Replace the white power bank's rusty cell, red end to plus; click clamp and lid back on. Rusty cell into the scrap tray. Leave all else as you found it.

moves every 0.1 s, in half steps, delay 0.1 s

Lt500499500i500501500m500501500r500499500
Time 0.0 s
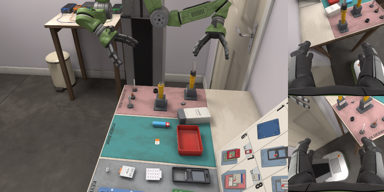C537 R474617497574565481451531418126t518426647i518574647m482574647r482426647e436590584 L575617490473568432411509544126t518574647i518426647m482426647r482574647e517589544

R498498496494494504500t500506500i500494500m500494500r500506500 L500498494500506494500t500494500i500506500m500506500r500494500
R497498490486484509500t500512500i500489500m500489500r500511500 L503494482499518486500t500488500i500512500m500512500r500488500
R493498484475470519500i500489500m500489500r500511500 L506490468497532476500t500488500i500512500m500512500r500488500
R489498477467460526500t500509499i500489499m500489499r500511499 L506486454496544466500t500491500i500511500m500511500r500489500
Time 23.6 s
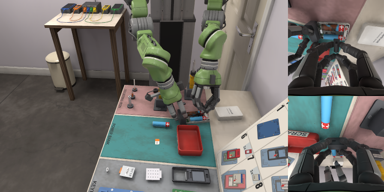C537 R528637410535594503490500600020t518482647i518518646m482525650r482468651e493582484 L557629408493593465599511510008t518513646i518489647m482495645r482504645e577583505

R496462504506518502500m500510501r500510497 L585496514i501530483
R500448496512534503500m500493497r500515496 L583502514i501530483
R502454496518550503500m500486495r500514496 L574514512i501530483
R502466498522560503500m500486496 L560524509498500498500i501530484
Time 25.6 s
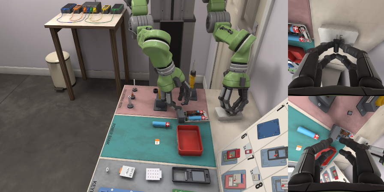C537 R527624409535594503586467538012t518487646i518514646m482514646r482487647e494579482 L579637411494593464599510509011t517515646i518488647m482493646r482506647e583586511

R500498502528574501500t500502499i500498499m500497499r500503499 Lt500502500i500498499m500498499r500502499
R498498502528578501500t500510496i500486494m500486494r500514494 L500498502t500505500i500495499m500495499r500505499
R498500504530578502500t500494503i500507504m500506503r500492503 L500480502t501508500i500491499m500489500r500512500
R500500504530578502500r500493503 L498458504t501506500i500493500m500489501r500512501
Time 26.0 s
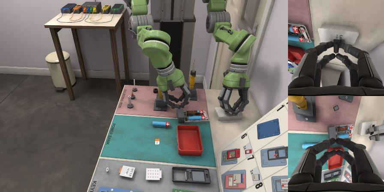C537 R527625409535594504592466478000t518493644i518506643m482507644r482494644e493578482 L579636411494593464599510509020t518520646i518483646m482489645r482511645e583586511

R500500502530576500500 L490452505498514500500t501502500i500496500
R498504504530576500500 L482456507498532500500t500498500
R498506502530576500500 L473472511496550498500
R500506502532578500500 L467490514494562498500r500501500
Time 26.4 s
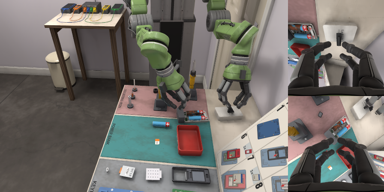C537 R527625409537593504569476431009t518487647i518512646m482513646r482487647e493577482 L577627412489593464599510494026t518521646i518480646m482481646r482519647e583584511

R498504502532578498500 L465498516492568498500m500499500
R498506502532576498500 L463496516492570498500
R498508504532576500500 L463500516494570498500
R498506506532576500500 L463506514494570500500
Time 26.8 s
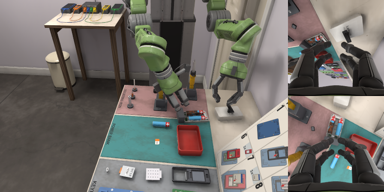C537 R527627409540591505519497402010t518487647i518512647m482513646r482487647e492577483 L569627415474591469584506446025t518520646i518480646m482480646r482520647e583584510

R500510508534576500500 L463512514492570504500
R500510506534574500500 L463516514494570504500
R500508506534576500500 L463516514494570504500
R498510508536576500500 L465516514494566504500
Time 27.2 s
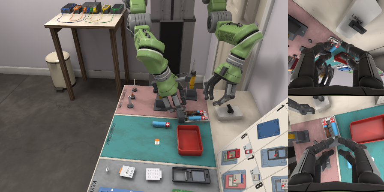C537 R527629410543590504458524413010t518487647i518512647m482513646r482487647e491577484 L559630419458589485539503408025t518520646i518480646m482480646r482520647e584584505

R498512508536574500500 L471514511494552502500
R498512506536574500500 L480508507496536502500
R498512508536572500500 L490504505498520502500
R498510508536570500500 L496500506498508500500
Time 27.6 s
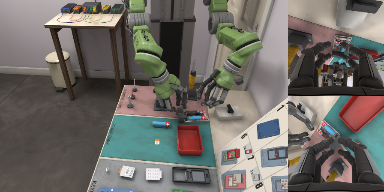C537 R527632411545589505424541450010t518487647i518512647m482513646r482487647e490577485 L555632420454588495512500401025t518520646i518480646m482480646r482520647e583584501

R498508506528556499500 L498498504500502500500
R498506504518538499500
R498504502510522501500 L500498502500500500500
R498502502504508500500 L500500502
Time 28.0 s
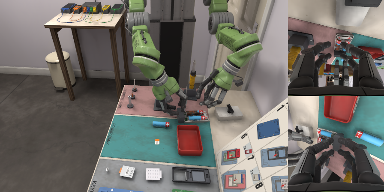C537 R527634411547588504412547490010t518487647i518512647m482513646r482487647e490576486 L554632421453588495510500401025t518520646i518480646m482480646r482520647e583584501

R500498502502502500500
hold
Re498528500
Re498528500
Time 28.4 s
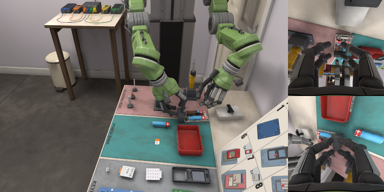C537 R527634411547588505412547491010t518487647i518512647m482513646r482487647e490576485 L554632421453588495510500401025t518520646i518480646m482480646r482520647e583584501

Re498528500
Re498528500
Re498528500
Re498528500
Re498528500 L500498504
Re498528500 L500496506
Re498528500 L500494508
Re498528500
Re498528500
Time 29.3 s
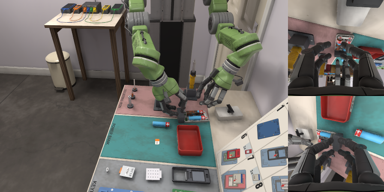C537 R527634411547588505412547491010t518487647i518512647m482513646r482487647e490576485 L554632421453588495510500401025t518520646i518480646m482480646r482520647e583584502

Re498528500
Re498528500
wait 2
R499514514498506500500 L494516508500506500500
R501530522498512500500 L490532509498512500500
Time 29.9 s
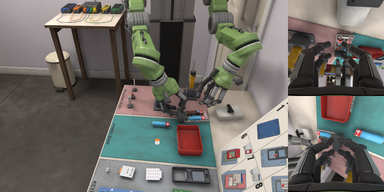C537 R527635412547588504412547492010t518487647i518512647m482513646r482487647e490577487 L554633422453588496508500400025t518520646i518480646m482480646r482520647e583584501

R503532518 L492534508
R504520506500504498500 L496526504500504500500
R504512502 L492518504
L486510501
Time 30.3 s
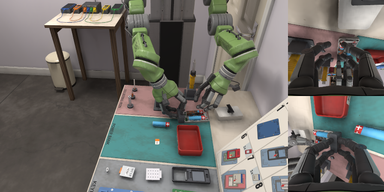C537 R527639414548588502412548496010t518487647i518512647m482513646r482487646e490580489 L552639423453588498504500400025t518520646i518480646m482480646r482520647e582586501

R502510504500500502500 L484502499
L480502499
L476502501
Rr500498502 L474502501500500502500
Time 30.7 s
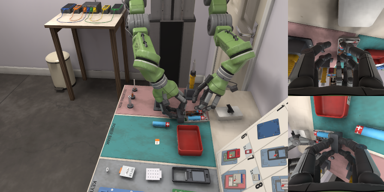C537 R527638413547588501412547496012t518487647i518515647m482515647r482488646e490580489 L550639422454589498505500400022t520518645i518480646m482480646r482520647e582586501

Rm500498500 L472502501t499504502
Rr500499502 L474500503t498505503
Ri500496499m500495500 L478498503t498507503
Ri500495499m500493499 L482494501
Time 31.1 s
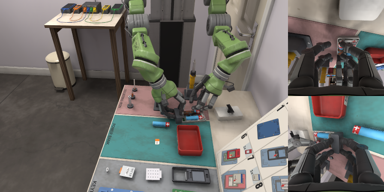C537 R526639413546589501411546496014t518487647i518517647m482519648r482487647e489580489 L548639423455589497505500400021t521517645i518480646m482480646r482520647e581586501

Ri500494499m500491499 L484490499t497508503
Ri500493499m500490499 L486486499t497508503
Ri500492498m500489498 L488482499t496508503
Ri500491498m500488497 L492484500t496508502
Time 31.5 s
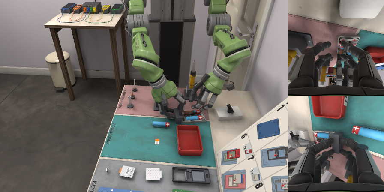C537 R526639413546589501411546496014t518487647i518517647m482518648r482487647e489580489 L548637423455589498506500400024t521520647i518480646m482480646r482520647e581585501

R512510507i500491498m500487497 L494486500t496507502
Ri500490498 L498488500t495505501
Ri500493498m500490497r500503499 L512494503t498499500
Rt500503499r500505498 L522494503t501495498
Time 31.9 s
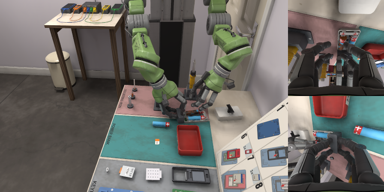C537 R527639413547588501412547496011t518484647i518511647m482512647r482482649e490580490 L548635422453588498504500400030t516526648i518480646m482480646r482520647e581585501

Rr500506498 L524494503
Rt500504498i500496498r500508497 L522494501t502496499
Rt500505499m500493497 L512492493500500498500
Ri500497498r500509496 L503490484500500496500
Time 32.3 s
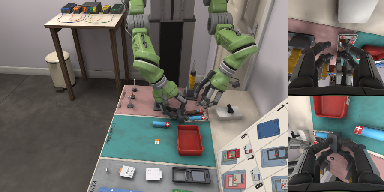C537 R527639414547588501412547496011t518485647i518511646m482512647r482482648e490580490 L552634422453588498504500400025t518521647i518480646m482480646r482520647e582584500

Rt500506498m500493496r500510496 L497492482500500494500
Rt500506498i500498499m500493496r500511496 L497492484
Rm500494496r500512496 L498496492500500498500
Rr500512496 L500498496
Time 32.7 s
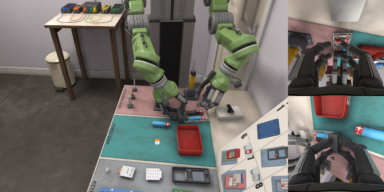C537 R528639414548588501412548496011t518485647i518512646m482512646r482483648e490580490 L552633419456590498504500400025t518520647i518480646m482480646r482520647e582582497

Rt500506498r500513495
Rt500505498m500495498r500511496
Rt500508497i500490496m500490497r500515494
Rt500513494i500483492m500483493r500521490
Rt500517492i500476488m500477489r500528486
Rt500517492
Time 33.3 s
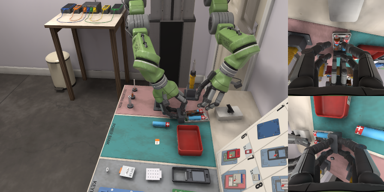C537 R528639414548588501412548496007t518488645i518511646m482512646r482483648e490580490 L552633418456590498504500400025t518520647i518480646m482480646r482520647e582582497

Rt500518491i500473485m500473485r500533482 L500500504
Rt500517492i500473485m500473485 L501512518500498502500
Rt500511495i500478488m500476487r500533482 L502524530500496506500
Rt500505499i500484492m500482491r500531484 L503530526
